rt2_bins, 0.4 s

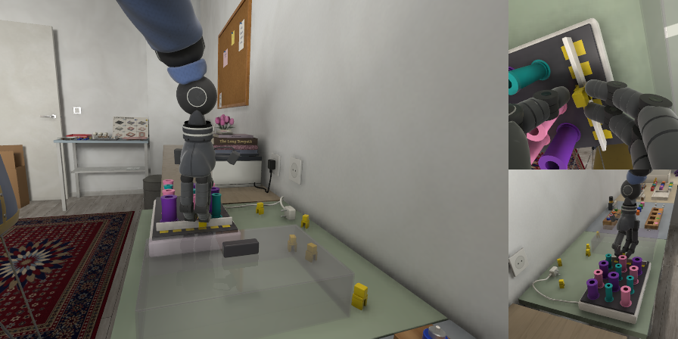R 632 -165 81, 4 15 -99, -36 -92 -16, 18, tips 0 -41 176, 15 0 170, -15 0 171. Base. Camera 556 -750 301, 32 93 -18, 95 -32 4

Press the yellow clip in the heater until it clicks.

0 128 127 141 118 131 128 226 128 128 128 128 128 128 128 128 128 128 128 128
